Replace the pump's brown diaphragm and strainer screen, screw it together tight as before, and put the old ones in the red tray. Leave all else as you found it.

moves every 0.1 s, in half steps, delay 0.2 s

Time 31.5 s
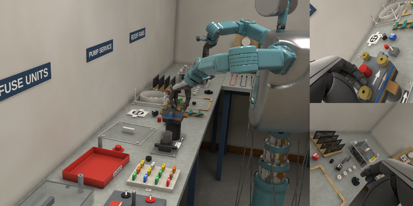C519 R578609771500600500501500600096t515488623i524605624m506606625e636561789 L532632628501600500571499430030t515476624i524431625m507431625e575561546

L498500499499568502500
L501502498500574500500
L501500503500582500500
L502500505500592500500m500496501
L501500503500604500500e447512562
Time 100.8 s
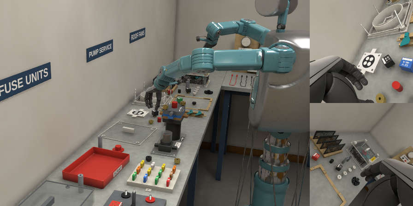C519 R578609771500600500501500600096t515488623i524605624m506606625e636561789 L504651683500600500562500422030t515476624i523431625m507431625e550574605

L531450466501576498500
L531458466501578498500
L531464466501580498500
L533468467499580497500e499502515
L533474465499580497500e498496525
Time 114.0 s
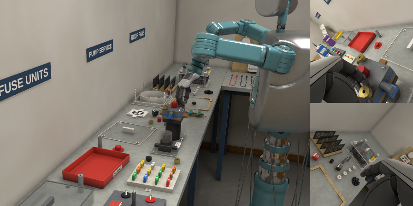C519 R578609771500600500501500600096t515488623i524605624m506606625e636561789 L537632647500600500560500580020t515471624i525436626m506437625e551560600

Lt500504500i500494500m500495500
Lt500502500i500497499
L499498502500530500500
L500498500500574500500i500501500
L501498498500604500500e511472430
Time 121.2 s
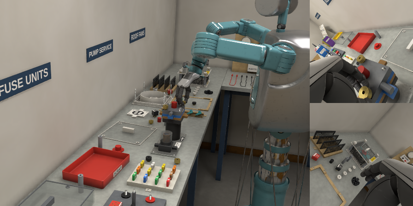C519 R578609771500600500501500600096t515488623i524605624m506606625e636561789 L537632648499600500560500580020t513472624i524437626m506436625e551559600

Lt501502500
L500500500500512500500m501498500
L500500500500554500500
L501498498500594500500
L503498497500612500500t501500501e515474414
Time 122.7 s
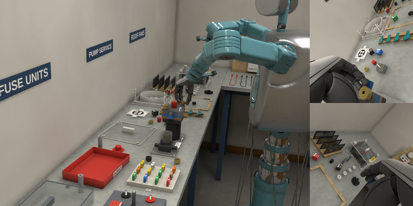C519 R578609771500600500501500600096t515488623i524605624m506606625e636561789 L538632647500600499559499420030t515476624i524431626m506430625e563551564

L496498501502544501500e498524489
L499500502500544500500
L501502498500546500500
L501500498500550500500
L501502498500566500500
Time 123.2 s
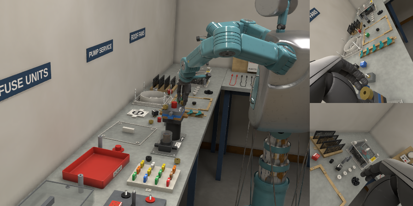C519 R578609771500600500501500600096t515488623i524605624m506606625e636561789 L537632647500600500519500402030t515476624i524431626m506430625e563551564

L500500500500584500500
L499500502500600500500e466540556
L499500502500610500500
L500502500500614500500e464518593
L500504500500616500500
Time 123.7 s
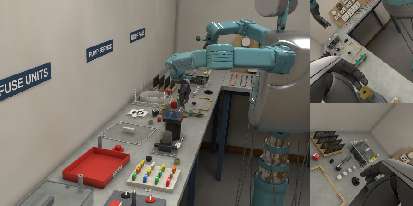C519 R578609771500600500501500600096t515488623i524605624m506606625e636561789 L537632647500600500455500411030t515476624i524431626m506430625e558564569

L498502499499616502500e474506607
L498504499499616502500
L497502501499616502500e492496592
L499504502499616504500i500501500m500501500
L498502499497592503500t500495500i500506500m500505500
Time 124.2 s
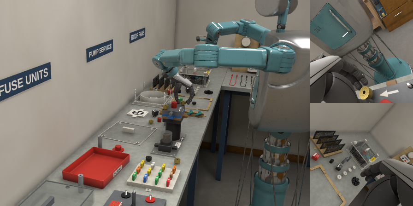C519 R578610771500600500501500600096t515488623i524605624m506606625e636561789 L537632647501600501400501494030t515476624i524431626m506430625e550568593

L498500499497554501500
L499500497497522501500i500506500m500505500
L498500499499508502500t500496500m500505500
Lt500499500m500501500
Lt500496499i499503499m500502499
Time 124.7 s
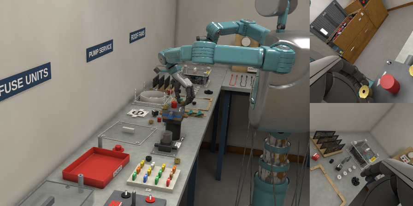C519 R578609771500600500501500600096t515488623i524605624m506606625e636561789 L537632647501600500417501556021t515472624i524436626m506435626e550568606

Lt501492498i499505498m500503498
Lt501491498i499506498m500504498
L500500500t501490497i499507498m500506498e501490503
L500500500500470500500
L501500498500426500500t501490497i499507498
L501500498500394500500e498510438
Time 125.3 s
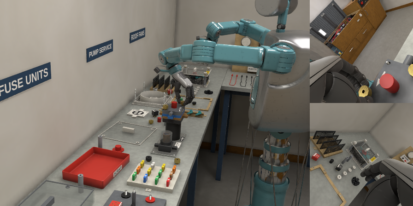C519 R578609771500600500501500600096t515488623i524605624m506606625e636561789 L537632647500600500417500556017t515469624i524437626m506437625e550567606

L501500498500386500500t501489497
L500500500500386500500m500506498e511496406
L500500500500384500500t502487496i498507498m500507497
L500500500500384500500t502489497i498506498m500506498e527488395
L501500498502384501500t502490498m499505498
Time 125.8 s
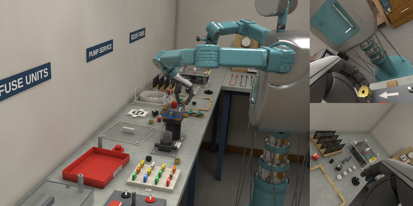C519 R578609771500600500501500600096t515488623i524605624m506606625e636561789 L537632647500600500406499465017t515470624i524439625m507437625e551568589

L500500500502388501500t502489497m499506498e540474408
L500500500500392500500t502487497i499507498
L500500500500404500500t502486496
Re498500499 L500500500502426501500m500507497e522458474
L500500500502444501500t502487496i499508498
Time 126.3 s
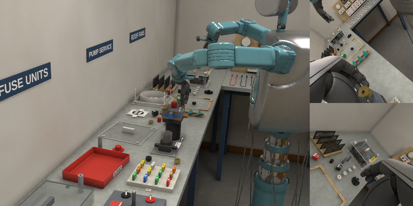C519 R578609771500600500501500600096t515488623i524605624m506606625e636561789 L537632647500600499480499402016t515469624i524438625m506437625e560562566

L500500500500450500500
L500500500501450498500t502491497i499505498m500505498
L502500501501448498500e504476506
L502500501501448498500t502491498e503510492
L500500500500448500500t502490498i499506499e500538483
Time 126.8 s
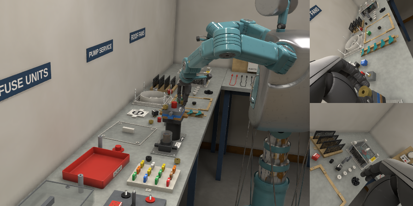C519 R578610771500600500501500600096t515488623i524605624m506606625e636561789 L537632647500600500531500405017t515469624i524439625m506437625e563551564

L500500500500446500500t502488497m500507498e495552484
Re501498498 L500500500500434500500t502487496i499507498m500507497e491556497
L500500500500410500500
L500500500500392500500m499508497
L499500502500384500500
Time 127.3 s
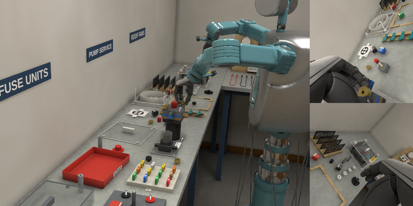C519 R578609771500600500501500600096t515488623i524605624m506606625e636561789 L537632647501600500575500434016t515469624i525439625m507436625e563559561

L499500502500382500500e456506610
L500500500498382499500e464496612
L500498500498384499500
L500500500496384499500e483502604
L500500500498400499500t502493498i499503499m500504498e493482588
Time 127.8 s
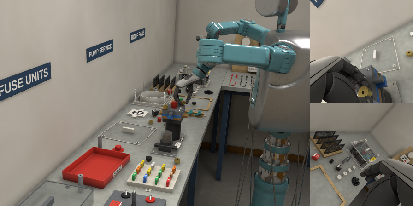C519 R578609771500600500501500600096t515488623i524605624m506606625e636561789 L537632648500600501595499531016t515469624i525440625m506437625e553562583

L502498501498438499500t500499500i500501500m500501500e500478557
L502498501498472499500t500501500i500499500m500499500
L502500501500490500500t500502500i500499500m500499500
Lt500502500i500498500m500498500
Lt500503500i500497500m500498500
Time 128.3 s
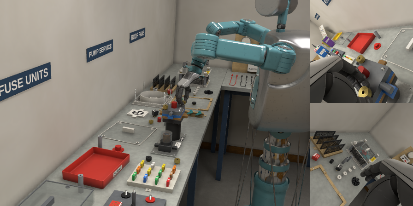C519 R578609771500600500501500600096t515488623i524605624m506606625e636561789 L537632648500600500560500580019t515471624i525438625m506435626e551560600

Lt500504500i500493499m500496499
L501500498i499494500
Lm500498500
L500500500500524500500e502488488
L500498500500568500500
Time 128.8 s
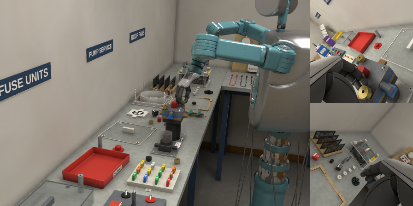C519 R578609771500600500501500600096t515488623i524605624m506606625e636561789 L537632648500600500560500580029t515475624i524431625m506431625e551560600

L501496498500602500500e511472432
L501498498500614500500
L498498499500616500500e524482400
L496498499500616500500m501496501
L501498498501616498500e541494393
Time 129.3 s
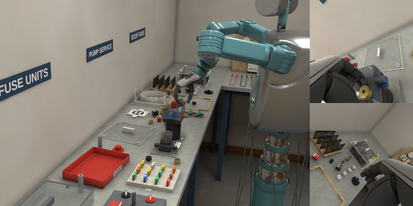C519 R579609771500600500501500600096t515488623i524605624m506606625e636561789 L537632648500600500598500519028t515475624i524430626m506432625e553556588

L501498496501616498500m500499500
L501498498502604501500m500501500e537488435
L498498499504582501500m500501500
L498500499503564499500e513462498
L498500499501558498500
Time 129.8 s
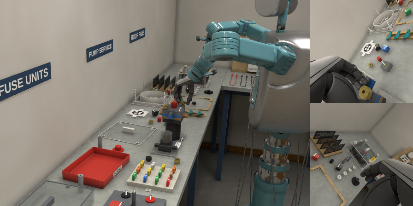C519 R578609771500600500501500600096t515488623i524605624m506606625e636561789 L538632647500600499570500428030t515475624i524430626m507430626e562553564

L497498501500554500500e502464520
L496498501501548503500e498506499
L498500499501546503500e496542480
L501500498500546500500
L501500498500546500500
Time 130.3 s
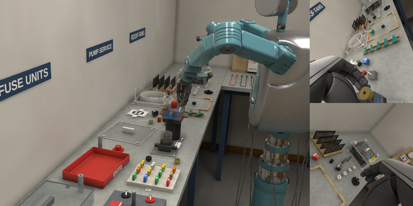C519 R578609771500600500501500600096t515488623i524605624m506606625e636561789 L537631647500600500528500404030t515475624i524430626m507431626e564547565

L500500500498556499500
L500502500498574499500
L500500500500592500500
L500500500502604501500e463536564
L499500502500612500500
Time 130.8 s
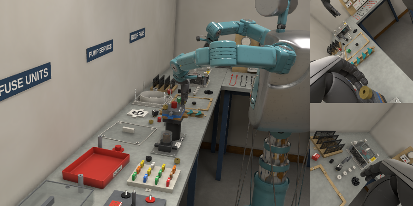C519 R578609771500600500501500600096t515488623i524605624m506606625e636561789 L537631647500600499474499403030t515475624i524430626m507431626e561561564

L499502502500616500500e464516600
L500502500500616500500
L498502499499616502500e479504605
L498504499497616501500
L498504499497616503500e493496588
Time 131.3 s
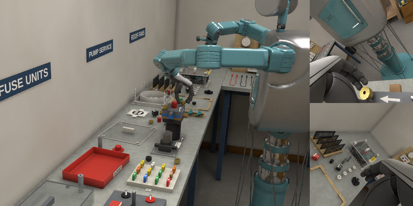C519 R578609771500600500501500600096t515488623i524605624m506606625e636561789 L537632647500600501404501471030t515475624i524430626m507431626e552568585

L498504499497610503500t500498501i500503500m500503500
L498500499499578502500t500496501i500505500m500506500
L498500499499540502500t500496500i500506500
L498500499499514502500t500494500i500506500m500505500
Lt501496499i500501499m500502499
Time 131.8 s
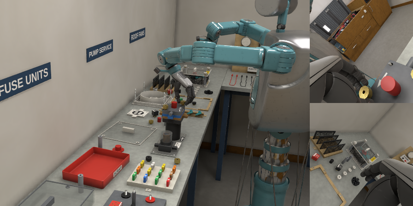C519 R578609771500600500501500600096t515488623i524605624m506606625e636561789 L537632647501600501416500554023t515473625i524434626m507435626e550568604

Lt501493498i499502499m500503498
Lt501489496i499504498m499506497
Lt501489497
L501500498500476500500t501489497i499505499m500507497e499498491
L501500498500432500500
L501500498500398500500t500492498i500503499m500506498e502502439
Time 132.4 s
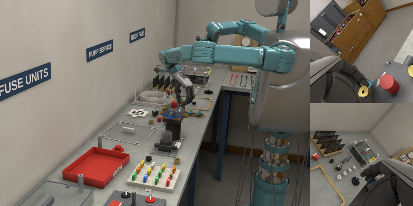C519 R578609771500600500501500600096t515488623i524605624m506606625e636561789 L537632647500600500417500556017t515469624i524438625m506436625e550568605

L501500498500386500500t501491498
L501500498500384500500t501489497i500504499m499507498e511498406
L501500498500384500500t502488496i499504499
L501500498500384500500t502487496m500508497e528490393
L501500498502384501500
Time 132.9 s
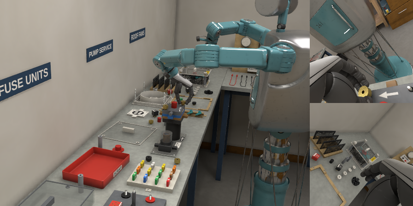C519 R578610771500600500501500600096t515488623i524605624m506606625e636561789 L537632647500600499406499467017t514469624i524438625m506436625e551568590

L501500498502386501500i499505499e537476409
L501500498502390501500
L500500500502402501500
L500500500502424501500e523456470
L500500500502440501500
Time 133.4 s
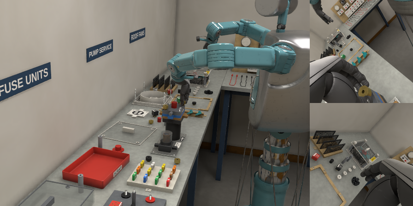C519 R578609771500600500501500600096t515488623i524605624m506606625e636561789 L537632647500600499479499402016t515468624i524438625m507436625e559563566

L500500500500448500500
L501500498500450500500
L503500499500450500500e506476502
L502500501501448498500e503512492
L502500501501446498500e499540485
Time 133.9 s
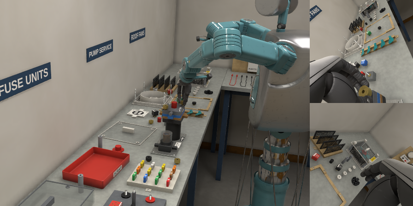C519 R578610771500600500501500600096t515488623i524605624m506606625e636561789 L537632647500600500531500405016t515468624i524438625m507436625e563551563

L500500500500444500500e494550485
L500500500498430499500e489552501
L500500500498408499500
L500500500500390500500
L500500500499384502500
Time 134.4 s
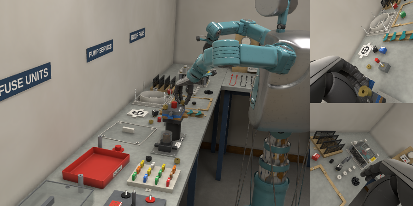C519 R578609771500600500501500600096t515488623i524605624m506606625e636561789 L537632647501600500576499436016t515468624i524438625m507436625e563559561

L500500500500384500500e458504604
L500500500500384500500e466496613
L500498500499384502500
L500500500498384499500e485498600
L500500500498406499500t500494498i499503499m500504498e494476578
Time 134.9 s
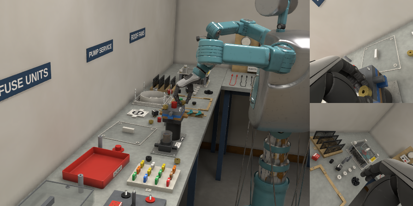C519 R578610771500600500501500600096t515488623i524605624m506606625e636561789 L537632647500600501594500533016t515468624i524438625m507436625e553563583

L500498500499442502500t501500500i500500501m500501500e500478551
L500498500500474500500t500501500i500499500m500499500
Lt500501500i500498500m500499500
L500500500500498500500t500502500m500498500
Lt500502500i500497500m500497500
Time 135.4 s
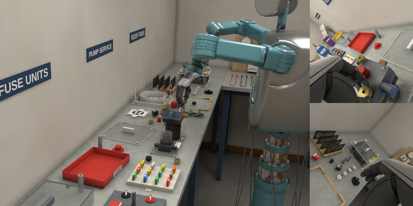C519 R578609771500600500501500600096t515488623i524605624m506606625e636561789 L537632647500600500560500580020t515470624i524437626m507435626e551560600

Lt500504500i500496500m500496500
Lt500503500
L500500500500502500500m500499500
L500500500500534500500i500499500e503482480
L501498498500578500500t500501501
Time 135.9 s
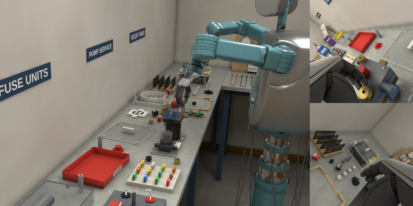C519 R578609771500600500501500600096t515488623i524605624m506606625e636561789 L537632647500600500560500580028t515474624i524432626m507430626e551561600

L501498498500606500500
L501498498500614500500t500501500m500499500e517482407
L498498499500616500500e526480395
L498498499501616498500
L501498498503616499500e543494392
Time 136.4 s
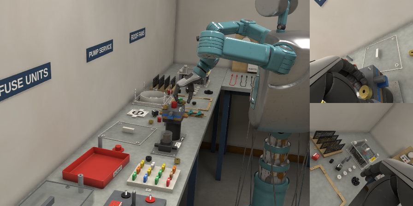C519 R578610771500600500501500600096t515488623i524605624m506606625e636561789 L537632647500600500599500515029t515475624i524431626m506432625e553556587

L501500496502616501500
L499500497502600501500
L498498499502576501500e522478474
L498498499501562498500
L500500500501558498500e504456518
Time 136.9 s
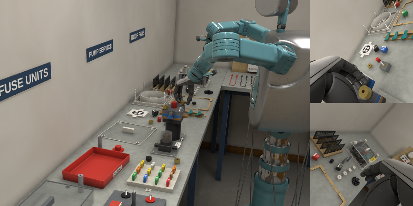C519 R578609771500600500501500600096t515488623i524605624m506606625e636561789 L538632647500600500568500427030t515476624i524431626m507431625e563554563

L496500501502552501500e501472515
L494498500501548503500e499510497
L498500499499548502500e493552483
L501500498500548500500
L501500498500550500500
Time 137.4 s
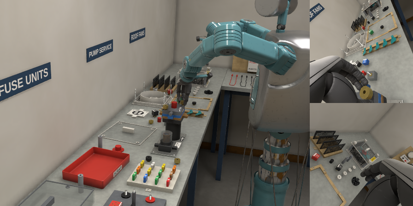C519 R578610771500600500501500600096t515488623i524605624m506606625e636561789 L537631647500600500526500403030t515476624i524431626m507431625e564548564

L500502500500564500500
L499500502500582500500
L500500500500598500500
L500500500500608500500e463528572
L499502502500614500500
